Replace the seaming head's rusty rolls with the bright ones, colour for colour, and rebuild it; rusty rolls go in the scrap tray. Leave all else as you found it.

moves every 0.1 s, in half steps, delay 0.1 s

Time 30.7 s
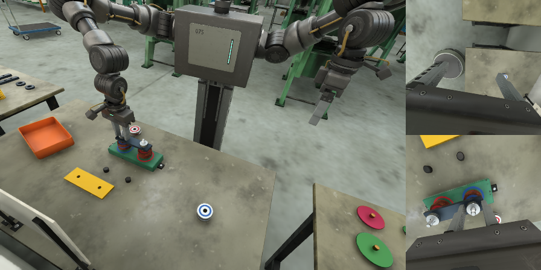C541 R433633391500600500412499547036e399530430 L587572366500600500446500416110e631496409

R499500486
R498498474
R503500466
R511500467
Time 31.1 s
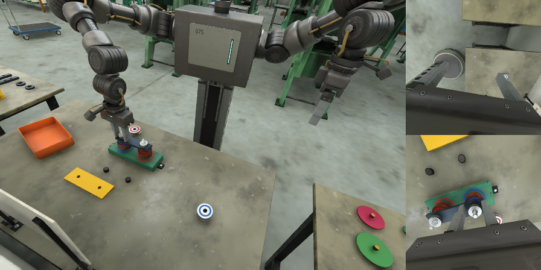C541 R433633390500600500412500547036e400530429 L587572366500600500446500416110e631496409

R523500472
R534500479
R539500490
R538500502
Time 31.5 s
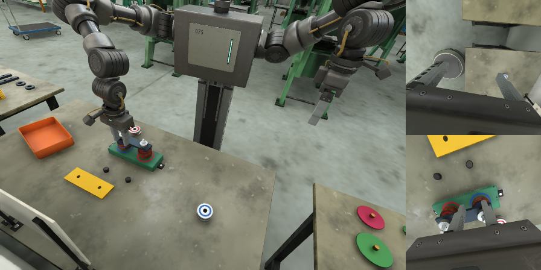C541 R436632384499600501412499547036e405531426 L587572365500600500446500416110e631496409

R531500517
R523500530
R519500538
R512500539
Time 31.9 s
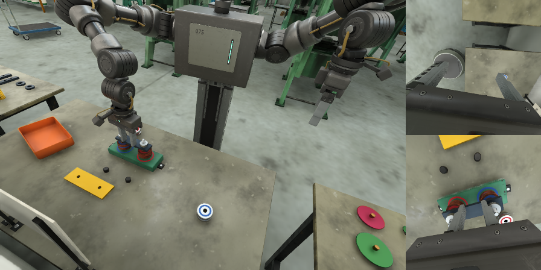C541 R442632385500600500411500547036e407531424 L587573365500600500446500416110e631496409

R503498536
R491498535
R475498532
R464498525 L496498502
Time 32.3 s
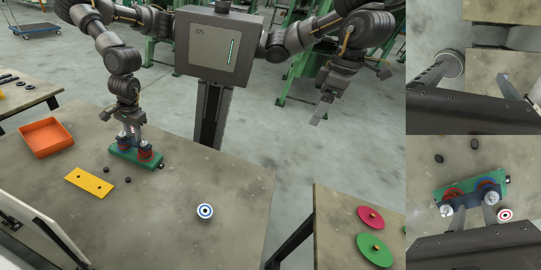C541 R444632391500600500412500547036e404530426 L587573365500600500446500416110e631496409

R461498510 L498498502
R460498496
R468498479
R477498468
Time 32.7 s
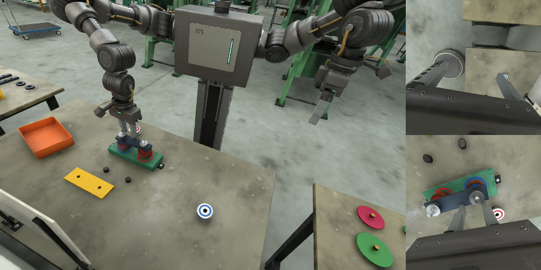C541 R439632395500600501412500547036e400530430 L587572366500600500446500416110e631496409

R481498464
R485498464
R495498465 L500500500
R507500467
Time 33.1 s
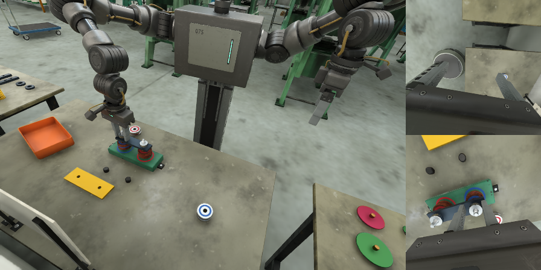C541 R433632389500600501412499547036e400531429 L587572366500600500446500416110e631496409

R521500472e526496482
R532500477
R537498489
R534498501
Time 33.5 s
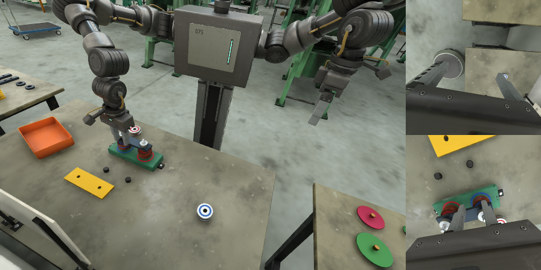C541 R436632384499600501412499547036e405531426 L587573365500600500446500416110e631496409

R527498517
R521498530
R519498538
R514498540
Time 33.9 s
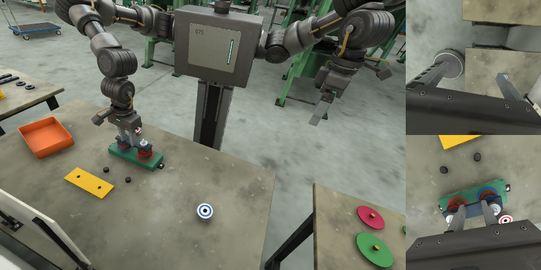C541 R442632385500600500412500547036e406531424 L587573365500600500446500416110e631496409

R502498538
R491498535
R475498532
R464498523 L496498502
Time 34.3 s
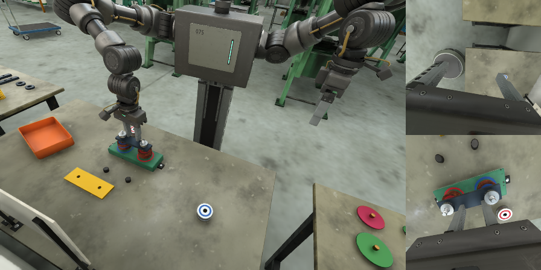C541 R444631391500600500412500547036e404530426 L587573365500600500446500416110e631496409

R459498510
R462498498 L498500500
R468498481
R475498468
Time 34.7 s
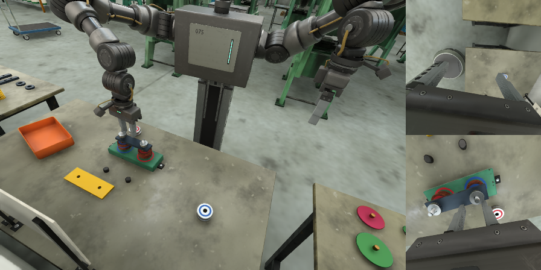C541 R438631395500600501412500547036e399530430 L587572366500600500446500416110e631496409

R481500464
R485500464e509500493
R495500465e515496489
R507500467
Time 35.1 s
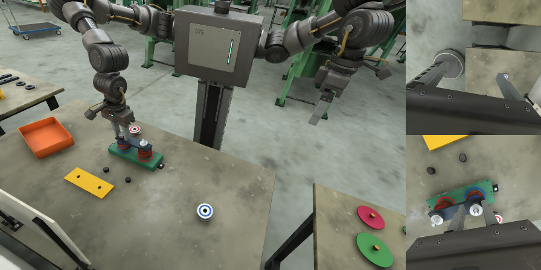C541 R434631390500600501412499547037e400531429 L587572366500600500446500416110e631496409

R521500472
R530500479
R523500488
hold
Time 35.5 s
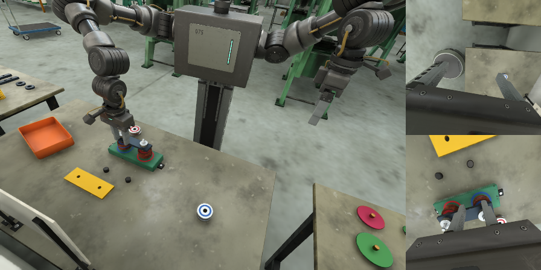C541 R435631384500600501412499547036e404531426 L587572366500600500446500416110e631496409

R500498500
hold
hold
hold
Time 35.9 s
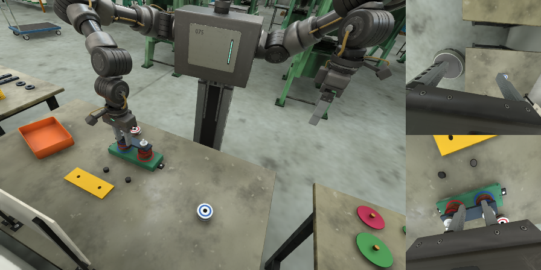C541 R437631383500600501412499547036e405531425 L587572366500600500446500416110e631496409

R514500501
R524500506
R527500517
R519500530
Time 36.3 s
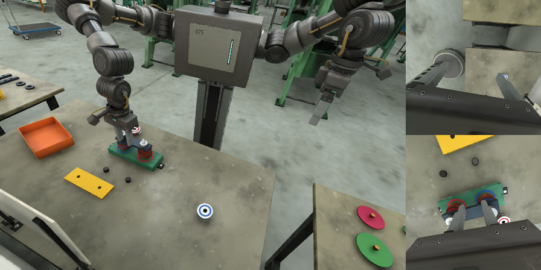C541 R439631383500600500412500547036e406531425 L587573366500600500446500416110e631496409

R517500536
R513500535
R503500534
R489500533
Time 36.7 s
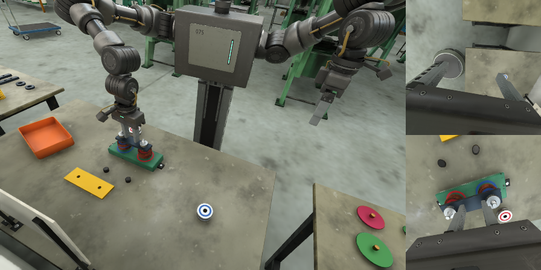C541 R443631388500600500412500547036e405530425 L587573366500600500446500416110e631496409

R475500528
R466500521
R463502509
R464502497
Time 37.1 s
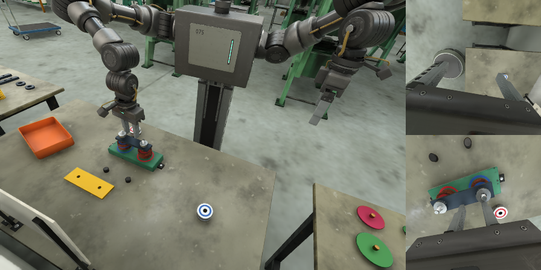C541 R441631394500600501412500547036e401530428 L587572366500600500446500416110e631496409

R465500483e487498511
R470500477500508500500e495494506
R479500484500546500500
R491500493500580500500
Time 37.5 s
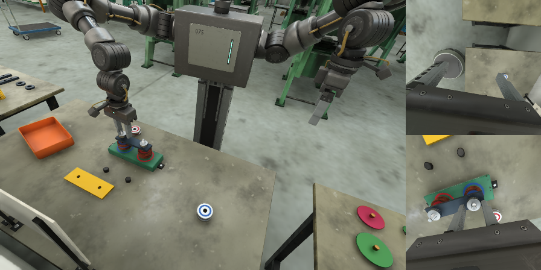C541 R434631392500600501412500548036e399530431 L587573365500600500446500416110e631496409

R498500500500570500500
R500500500500534500500
hold
R500500500500500500463
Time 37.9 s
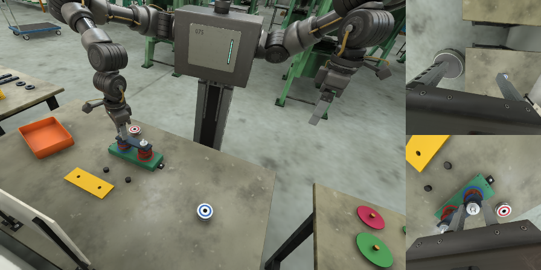C541 R433631392500600501437500578036e397532431 L587572366500600500446500416110e631496409

hold
hold
hold
hold
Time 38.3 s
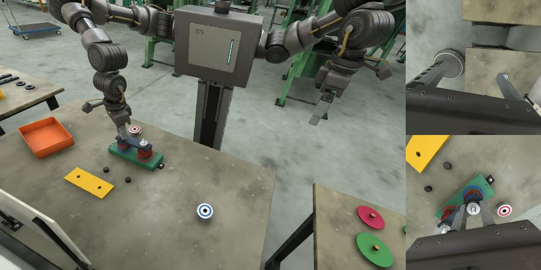C541 R433631391500600501438500578027e397532431 L587573366500600500446500416110e631496409

hold
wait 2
R500498500500454500500
R500498500500408500500
R500498500498380500500e514476497
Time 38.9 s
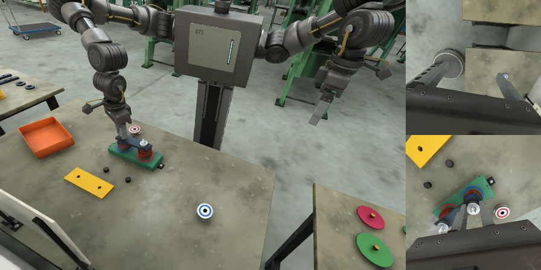C541 R433631391500600501425500567027e397532431 L587573366500600500446500416110e631496409

R500498500498376500500e504492500
R500498500500376500500
R500498500500374500500
R500498500500374500500e498502500
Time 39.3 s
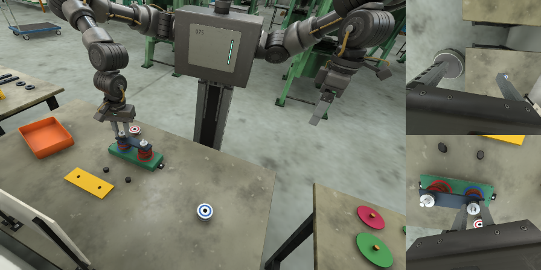C541 R433631391500600501400500491027e399530431 L587573366500600500446500416110e631496409

R500498502500374498500
R500498502500374498500
R498498500500374500500e498500502
R498498500500374500500
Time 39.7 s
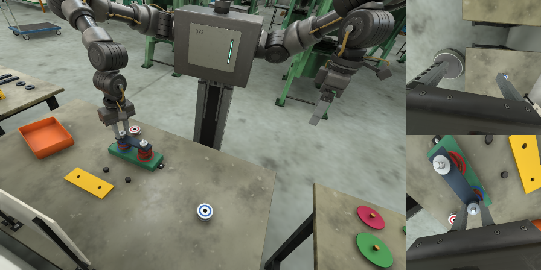C541 R433630391500600501439501421027e399529431 L587573366500600500446500416110e631496409

R498498500500374500500
R498498500500374500500e498500502
R498498500498374500500
R498500500500376500500
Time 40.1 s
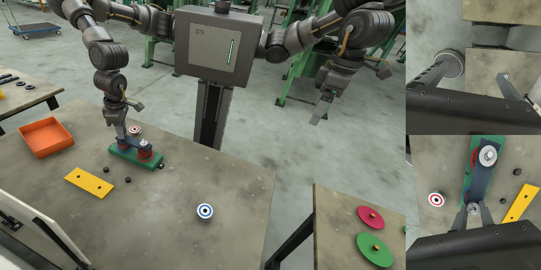C541 R434630391500600500517500402027e399529431 L587573366500600500446500416110e631496409

R498500500500384500500
R498500500500420500500
hold
R498500500500492500500
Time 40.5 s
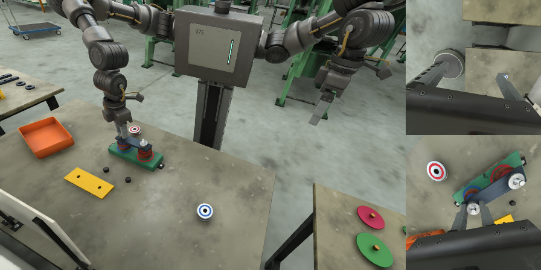C541 R434630392500600500573500432027e399528431 L587573366500600500446500416110e631496409

hold
hold
R498470500500534500500
R498446498500568500500
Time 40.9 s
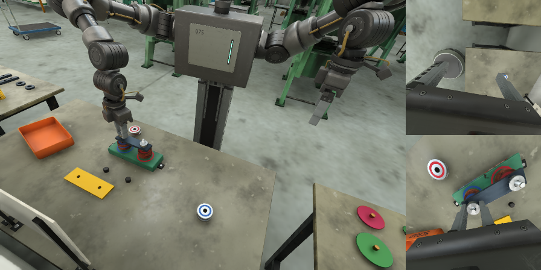C541 R434630392500600500574500433027e399528431 L587572366500600500446500416110e631496409

R493444493500602502500
R485466489500618502500
R477490484500626500500
R470504475500628500500
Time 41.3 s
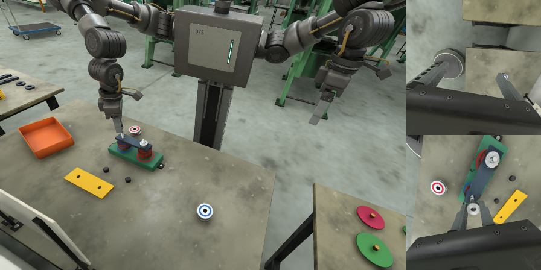C541 R432621390500600500516500401027e398525433 L587572366500600500446500416110e631496409

R461518470500626500500e492526495
R455526466500626500500e495532491
R453534465500626502500
R455538464500628502500
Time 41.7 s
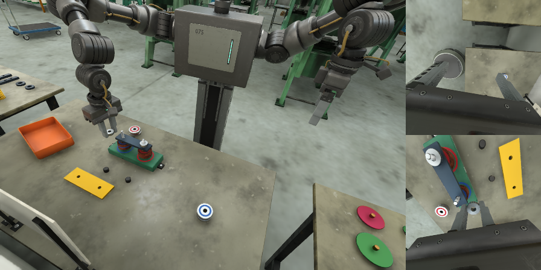C541 R424625384500600501438501422027e396530433 L587572366500600500446500416110e631496409

R455542466500626502500
R457546466498626500500
R459548470500626502500
R463550470500626502500
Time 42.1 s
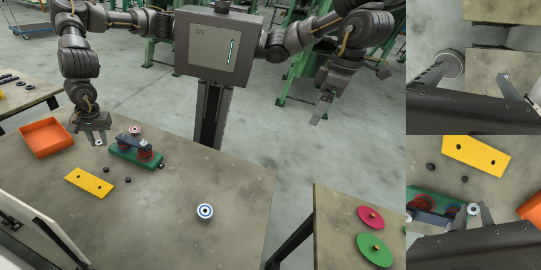C541 R417632379500600501401500484027e395540431 L587573366500600500446500416110e631496409

R468552473500626502500
R472556479500622502500
R479554486500602500500
R487548491500578500500
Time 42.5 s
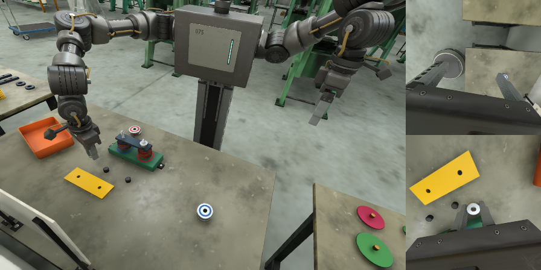C541 R410644373500600501428499569027e396552428 L587573366500600500446500416110e631496409

R494542495498544500500
R498536500498518502500
R500528500
R500518500500500500500
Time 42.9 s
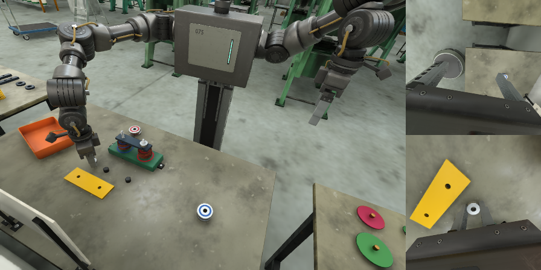C541 R408652372500600500449500586027e397560427 L587573366500600500446500416110e631496409

R500510500
R500506500500500500518
hold
hold
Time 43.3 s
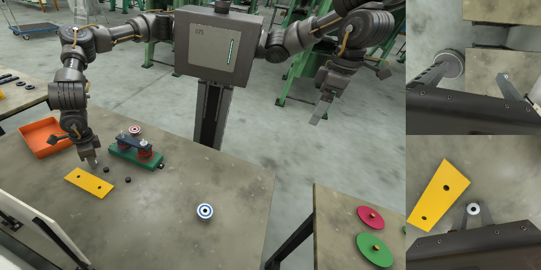C541 R408654372500600500449500586027e397561427 L587572366500600500446500416110e631496409

hold
hold
hold
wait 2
R500480502e496480500
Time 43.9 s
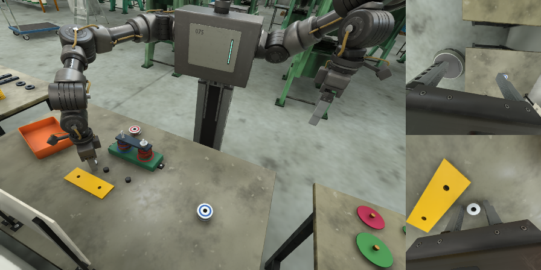C541 R408654372500600500449500586045e397561427 L587573366500600500446500416110e631496409

R504458502500504500504e494462501
R518432504500522500500e494442503
R537420508500546500500e500436502
R563418514500570500500e508426499
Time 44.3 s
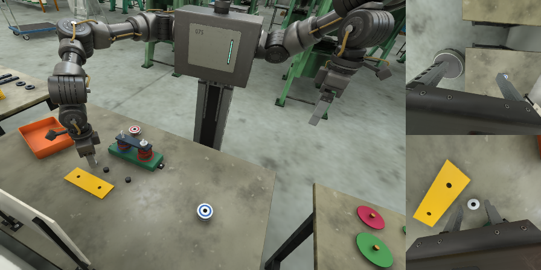C541 R409649372500600500450500587049e397555427 L587573365500600500446500416110e631496409

R581426518500584500500e517432494
R595436519502590500500e527438488
R599442519502592498500e534444485
R602448522502592498500e540444484
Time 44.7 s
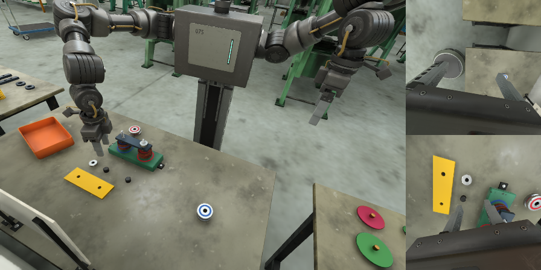C541 R423633375500600500502500600049e399542427 L587572366500600500446500416110e631496409

R604454524500590500500e542454482
R604462524500592500500e550456479
R598472521500592500500e546474478
R581490516502592498500e542484480
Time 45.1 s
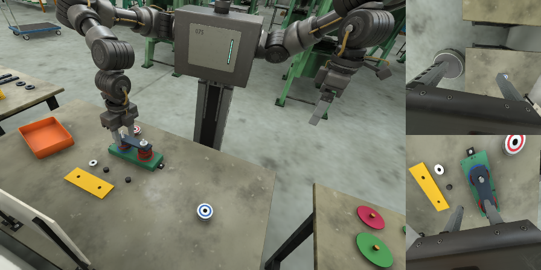C541 R443624379499600500558501582049e407533423 L587572366500600500446500416110e631496409

R561508512502590498500e534500481
R533534507500576498500
R512552503500556500500
R500550502500532500500
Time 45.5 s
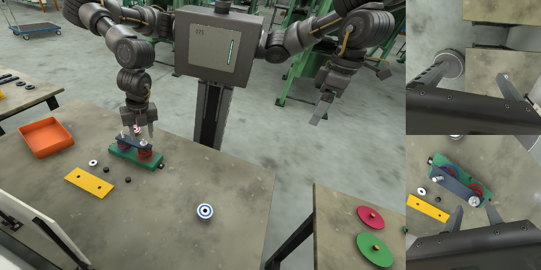C541 R456624382500600500593500537049e414532420 L587573366500600500446500416110e631496409

R498536500500514500460
R500518500500502500460
R500508500500500500460
R500502500500500500465
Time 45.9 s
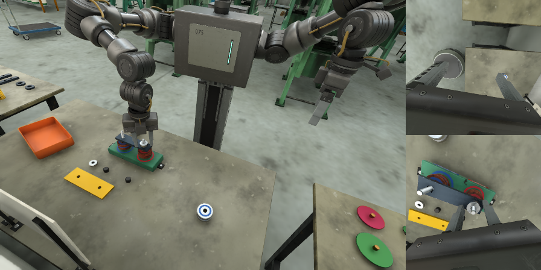C541 R456632382500600500597500523035e414538418 L587573365500600500446500416110e631496409

hold
hold
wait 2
R500500502500452498500
R500500502500406498500e508478501
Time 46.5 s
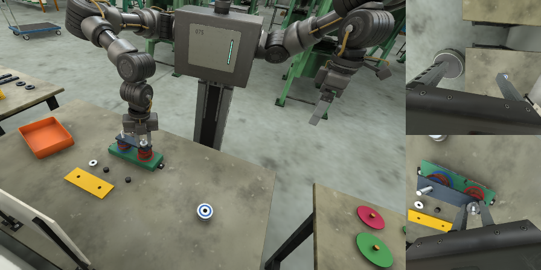C541 R456632382500600500597500523027e414538418 L587573366500600500446500416110e631496409

R500500502500376498500
R500500502500374498500
R500500502500374498500
R500500502500374498500e512474501
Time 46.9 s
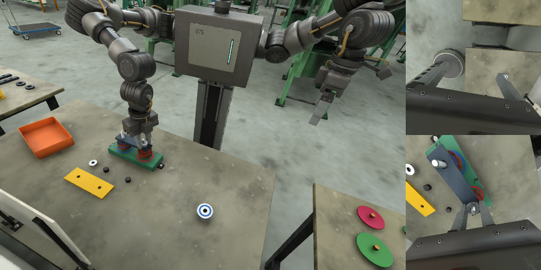C541 R456632382500600500560500580027e416534418 L587573366500600500446500416110e631496409

R500498500500374498500
R500498500500372498500
R500498500500372498500
R500498500500372498500e506490501
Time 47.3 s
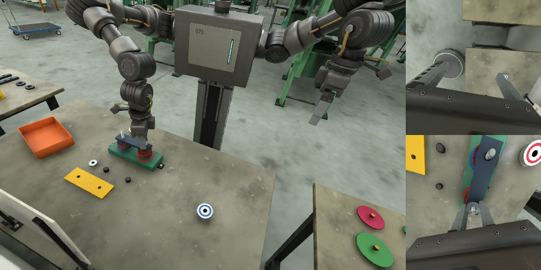C541 R456632382500600500482500598027e418530418 L587573366500600500446500416110e632496409

R500498500500374498500
R500498500500382500500e500502500
R500498500500420500500
R500498500502464500500
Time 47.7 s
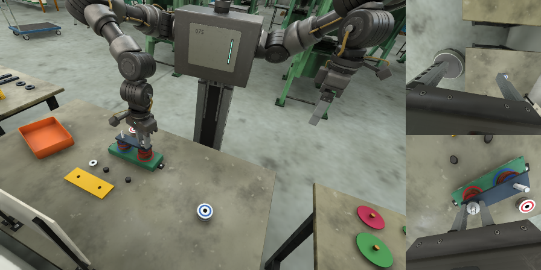C541 R456632382500600500415500553027e419528418 L587573366500600500446500416110e631496409

hold
hold
hold
R500498500500500500510
R500498500500500500509
